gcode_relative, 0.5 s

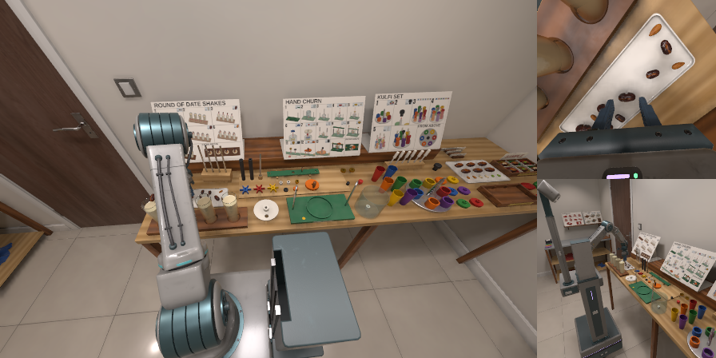R 253 -530 50, -1 1 -100, 72 -70 -1, 44. Base. Head -95 47. Camera -83 70 736, -6 -69 -73, -100 8 0

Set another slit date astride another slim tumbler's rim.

G91 G1 X-0.1 Y-0.8 Z-23.4 A0.0 B0.0 C-0.4 S44.1
